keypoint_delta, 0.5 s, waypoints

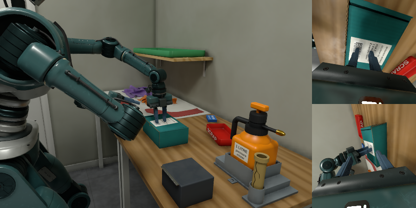R -94 283 872, 86 36 37, -33 93 -14, 70. L 23 354 967, 6 100 3, 92 -7 38, 29. Base. Camera 442, 0 28 96, 100 0 0

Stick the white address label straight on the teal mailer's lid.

R500500501501500498501500498 L489451519509502504476500490 B500500500
